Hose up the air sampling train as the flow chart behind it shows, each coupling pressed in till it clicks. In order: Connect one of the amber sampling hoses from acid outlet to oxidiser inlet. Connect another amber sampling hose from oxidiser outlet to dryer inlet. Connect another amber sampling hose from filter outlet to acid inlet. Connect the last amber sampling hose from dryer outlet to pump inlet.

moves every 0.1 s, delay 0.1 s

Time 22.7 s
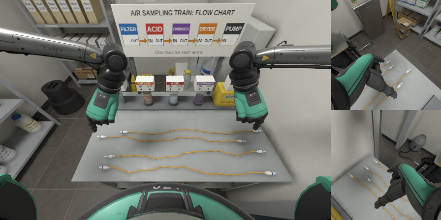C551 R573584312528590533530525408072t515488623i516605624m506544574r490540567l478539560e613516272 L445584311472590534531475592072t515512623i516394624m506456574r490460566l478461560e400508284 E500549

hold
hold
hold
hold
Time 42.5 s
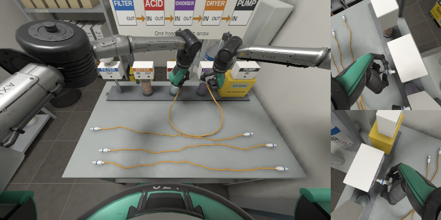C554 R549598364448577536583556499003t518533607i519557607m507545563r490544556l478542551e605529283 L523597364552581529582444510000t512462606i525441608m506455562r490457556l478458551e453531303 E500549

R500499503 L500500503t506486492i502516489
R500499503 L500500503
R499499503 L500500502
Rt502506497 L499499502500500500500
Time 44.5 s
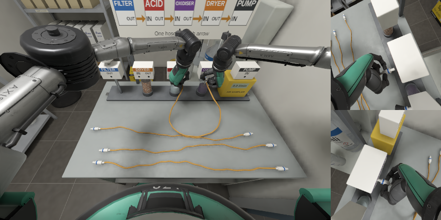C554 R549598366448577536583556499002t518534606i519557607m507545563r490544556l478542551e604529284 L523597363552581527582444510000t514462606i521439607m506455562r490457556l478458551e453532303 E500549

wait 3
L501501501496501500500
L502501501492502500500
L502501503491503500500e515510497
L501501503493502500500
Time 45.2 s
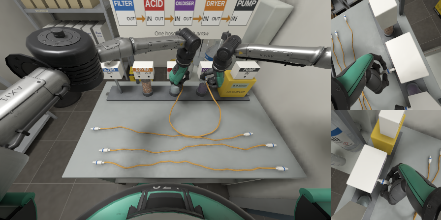C554 R549598366448577536583556499002t518534606i519557607m507545563r490544556l478542551e604529284 L523598363552582522582445512000t514462606i522439607m506455562r490457556l478458551e456533302 E500549

L499501502496501500500
hold
hold
hold
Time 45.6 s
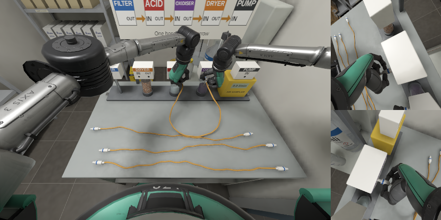C554 R549598366448577536583556499002t518534606i519557607m507545563r490544556l478542551e604529284 L523598364553584515583446514000t514462606i522439608m506455562r490457556l478458551e459535302 E500549

hold
hold
L500498500
L500497500
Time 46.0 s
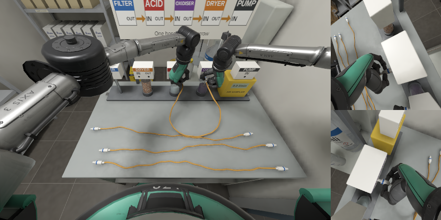C554 R549598366448577536583556499002t518534606i519557607m507545563r490544556l478542551e604529284 L523598364553584515583445514000t514462606i522439608m506455562r490457556l478458551e459535302 E500549

L500497500
hold
hold
hold
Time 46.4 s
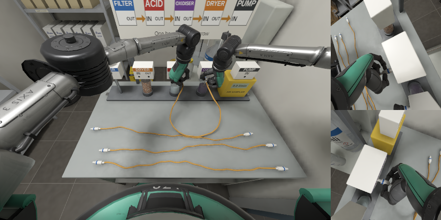C554 R549598366448577536583556499002t518534606i519557607m507545563r490544556l478542551e604529284 L524597364553584515583445514000t514462606i522439608m506455562r490457556l478458551e459535302 E500549

hold
L500500502
L499500504
L500499504
L500499504
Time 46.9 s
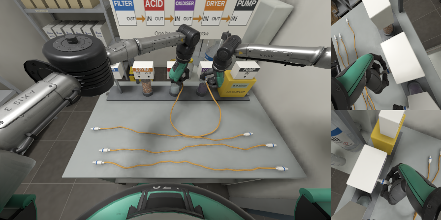C554 R549598366448577536583556499002t518534606i519557607m507545563r490544556l478542551e604529284 L523597365553584515583446514000t514462606i521439608m506455562r490457556l478458551e460535302 E500549

Rt503513493i503488494 L499499505
Rt502508496i502492497 L499500506t506486492i500515490
Rt501506497i501494498
hold
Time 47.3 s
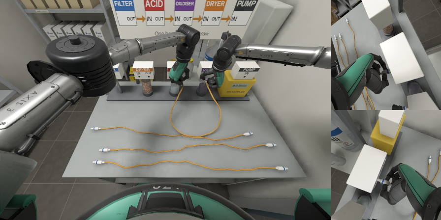C554 R549598366448577536583556499003t519534606i519558608m507545563r490544556l478542551e604529284 L524597366553584515583445514000t512462606i519439608m506455562r490457556l478458551e461535302 E500549

Rt501507496i501492496
Rt501506497i501493496 L499500504
hold
hold
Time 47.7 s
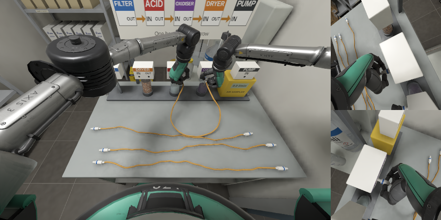C554 R549598366448577536583556499003t519534606i518558608m507545563r490544556l478542551e604529284 L524597366553584515583445514000t512462605i518439608m506455562r490457556l478458551e461535302 E500549

hold
hold
hold
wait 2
L499500500
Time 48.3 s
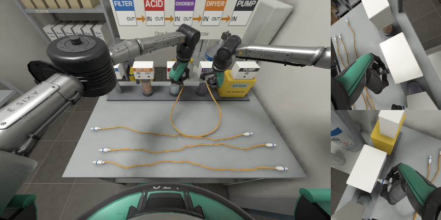C554 R549598366448577536583556499003t519534606i518558608m507545563r490544556l478542551e604529284 L524597366553584515583445514000t512462605i518439607m506455562r490457556l478458551e462535302 E500549

L499500495
L499500495
Rt501507496i502491495
Rt501509496i502489494
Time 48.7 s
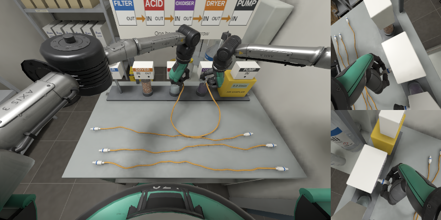C554 R549598366448577536583556499003t518534606i518558608m507545563r490544556l478542551e604529284 L523597364553584515583445514000t515462606i518439607m506455562r490457556l478458551e459535302 E500549

Rt502510495i503488493
Rt502512494i503487492
Rt501510495i501488493 Lt504486493i503515490
Rt501511495i498487493
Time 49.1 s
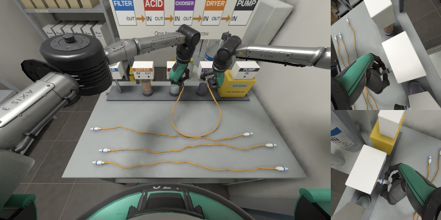C554 R549598366448577536583556499002t518534606i518558607m507545563r490544556l478542551e604529284 L523597364553584515583446514000t515462606i518439607m506455562r490457556l478458551e459535302 E500549

Rt502510495i502489494
Rt502508496i501491495
Rt502509496i499488494
Rt502508496i502490495
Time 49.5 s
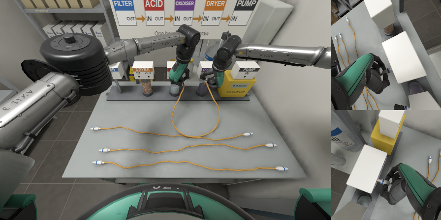C554 R549598366448577536583556499003t519534606i518558607m507545563r490544556l478542551e604529284 L523597364553584515583445514000t515463606i518439607m506455562r490457556l478458551e459535302 E500549

Rt501509496i502489494
Rt502511495i503488493
Rt502513494i503486492 Lt502486493
Rt502514493i502484490 L500500500501501500500
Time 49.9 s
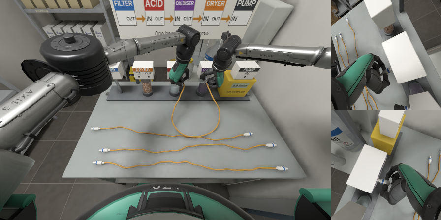C554 R549599366448578536583556498002t519534606i523558608m507545563r490544556l478542551e604529284 L523597364553584515583445514001t515463606i518439607m506455562r490457556l478458551e459535302 E500549

L500501500502503500500
L500501500502504500500
Ri503485491
hold
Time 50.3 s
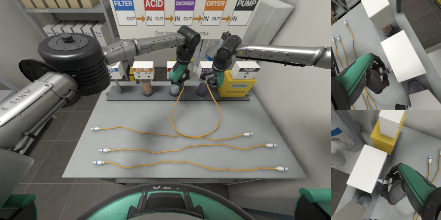C554 R549598366448577536583556499002t518534606i519558608m507545563r490544556l478542551e604529284 L524597364553583515583445510001t514462606i518439607m506455562r490457556l478458551e458535302 E500549

hold
Rt502513493i503486491
Rt502514493i503485491
hold
Rt503512494i503486492
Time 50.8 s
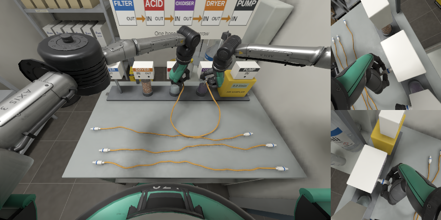C554 R549598366448577536583556499002t518534606i519558608m507545563r490544556l478542551e604529284 L524597364553583515583445510001t514462606i518439607m506455562r490457556l478458551e458535302 E500549

Rt503514493i503485491
hold
Rt502513493i503486491
Rt502514493i503485491 L499500502501501500500
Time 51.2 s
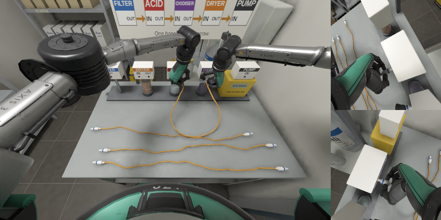C554 R549598366448577536583556499002t519534606i518557607m507545563r490544556l478542551e604529284 L524597364553583515583445510001t514462606i518439607m506455562r490457556l478458551e458535302 E500549

L499500503502502500500
L499500504
L500499504t502486493i503516489
L500500503
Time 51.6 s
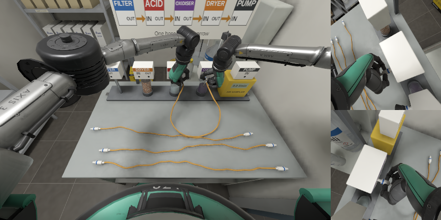C554 R549598366448577536583556499002t519534606i519558608m507545563r490544556l478542551e604529284 L523597365554583515583445507001t514462606i518439608m506455562r490457556l478458551e457535302 E500549

L500500503
hold
hold
hold
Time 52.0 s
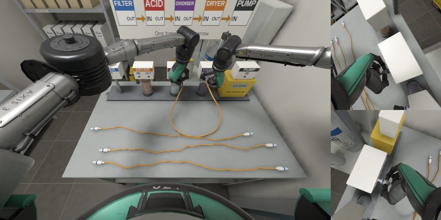C554 R549598366448577536583556499002t519534606i519558608m507545563r490544556l478542551e604529284 L523598366554583515583445507000t513462606i520439608m506455562r490457556l478458551e459535302 E500549

hold
hold
hold
hold
hold
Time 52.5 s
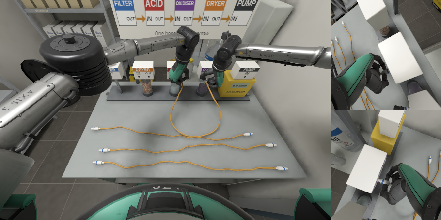C554 R549598366448577536583556499002t519534606i519558608m507545563r490544556l478542551e604529284 L523598366554583515583445507000t513462606i520439608m506455562r490457556l478458551e459535302 E500549

hold
hold
hold
hold
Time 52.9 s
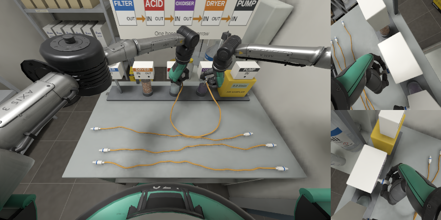C554 R549598366448577536583556499002t519534606i519558608m507545563r490544556l478542551e604529284 L523598366554583515583445507000t513462606i520439607m506455562r490457556l478458551e459535302 E500549

R499501506t503517491i503483488 L501498507t504485492i502518488
R499501510t503520488i504480485 L502498512t505481489i503521485
R499500513i504479485 L502498513t505481488i503521484
R499501513t504522488 L502499513
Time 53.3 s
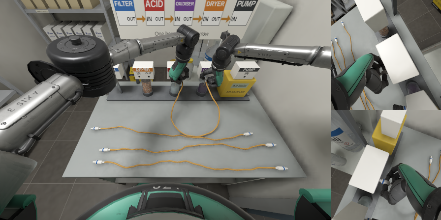C554 R549599368448577536583556499002t518535605i519557607m507545563r490544556l478542551e603529286 L524597368553583515583445508000t512461606i518439607m506455562r490457556l478458551e461535302 E500549

R498500513 L502499514i505522483
R498500514 L502500514501501500500t509479486i504521487
Rt503521487i505478486
R498501510 L502499509
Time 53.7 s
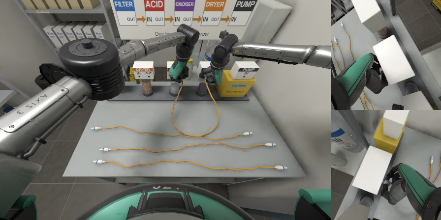C554 R549599371448578536583556498001t517535605i518558607m507545563r490544556l478542551e601530288 L524597371553583515583445507000t511460605i518438608m506455562r490457556l478458551e466536301 E500549

hold
hold
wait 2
R499501505 L501500505
R500500501 L500500501
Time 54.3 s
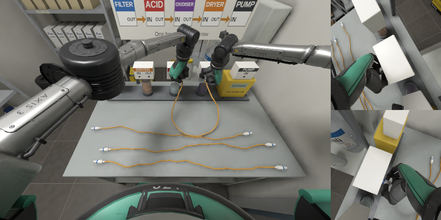C553 R549599371448577536583556498001t517536605i518558607m507545563r490544556l478542551e601530288 L524597371553583515583445507000t511460605i518437608m506455562r490457556l478458551e467536302 E500549

R500500499 L499500499
R500500498 L499500498
R500500498500500500500
Rt502519488i504479486 L499500499
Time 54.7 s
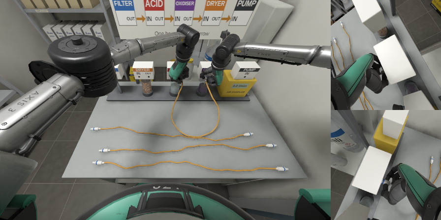C554 R549598368448577536583556499001t518535605i518558608m507545563r490544556l478542551e603529285 L524597368554583516583445507000t513460605i518438608m506455562r490457556l478458551e462535301 E500549

Rt501515491i503483489m500500499l500500499
Rt501514493i503484491
Rt500509495i501489494 L500500499t506484490i503517490
R500500500t500503498i500496498l500500501 L500500500t502494497i501506497
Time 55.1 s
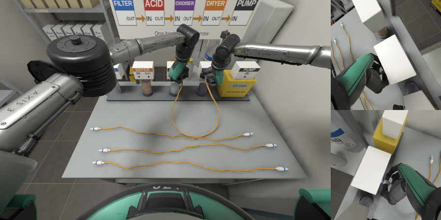C554 R549598368448577536583556498002t518535606i519558608m507545562r490544555l478542550e603529285 L524597368553583515583445507000t513460606i519438608m506455562r490457556l478458551e461535301 E500549

Rt500500499i501500500m500500501 Lt500501500i501500500
Rt500499500i500501500 L500500500t500501500i501499500
Rt500498500i500501500 Lt500502500i500498500
Rt500497500i500501499 Lt500502500i499497500
R500499499t499495500i499506499m500499502r500499501l501500501 L500499500t501508500i499494500m500501502r500501501l500501501
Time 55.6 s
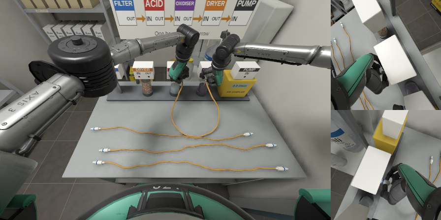C554 R549598368448577536583556498005t518533606i518560608m507545563r490544555l477542551e603529285 L524597369553583515583445507002t513463606i519436608m506455562r490457556l478458551e462535301 E500549

R504492494t499492500i499508499m500499505r500498503l501498503 L496492496t503511501m500501506r500501502l500500503
R508485488t499495501i499506500m500498507r500497507l501498506 L491485490500499500500t503508501i499498500r500502506l501502505
R511485478499504500500t500499500m500499507r500499504l500499503e515490485 L484484480499495500500t503504501i500501500m500500506r500501504l500501503
R512488470498508499500t500501500m500500506r500497504l501498503 L477488472498491501500m500500506r500503504l501502505
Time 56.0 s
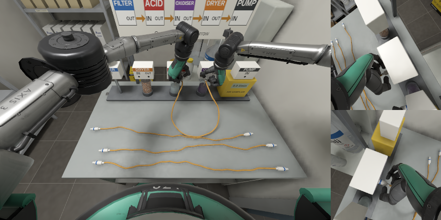C554 R551595364448577537583556498015t517525606i518567608m507543568r490541560l478540555e607527281 L521594366553583516583445508014t515473607i517431608m506456568r490459560l478459555e453532302 E500549

R514492468497512498500t500501500m500501504r500498503l501499503 L471492471498486503500t501500500r500502503
R515496471496515498500 L468496473497483504500m500500504r500501503l501501503
R517498473496516498500r500500502 L464499474497482504500l500500502
R518500473496516498500m500500501l500500502 L460500475497481504500r500499502
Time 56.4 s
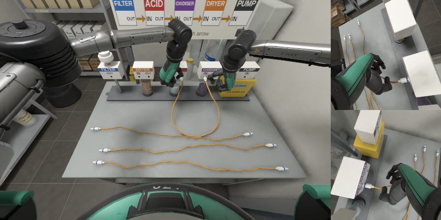C554 R557592353456580541582554483014t517527606i518568608m507544573r490539564l479539558e611526276 L510591356547585523582448524014t517473607i518433608m506456573r490461563l479461558e441530303 E500549

R519501472496516497500r500501501 L456501475497481505500
R519502473496516496500r500501501 L454503475497481505500
R520504474497515496500r500501501 L452505476497482506500r500499501
R521506475497515496500 L451507478497483506500
